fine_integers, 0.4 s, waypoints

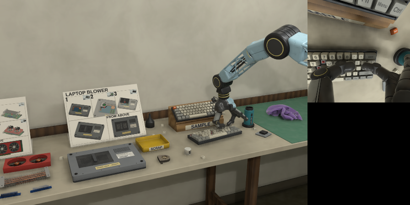R 722 -561 37, -9 -11 -99, -68 -72 14, 17, tips 0 -21 157, 30 124 157, 0 19 160, -30 124 157. Base. Camera 534 1180 744, 32 -90 -31, -94 -33 -2
72228,-56100,3740,27907,-11138,-700,1689,0,-2098,15734,3034,12388,15743,0,1922,16027,-3035,12429,15727,0,0,0

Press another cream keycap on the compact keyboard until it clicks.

72236,-56109,2919,27899,-11144,-705,1823,0,-2261,15890,3034,12424,15717,0,1886,16016,-3034,12379,15760,-1,-1,0
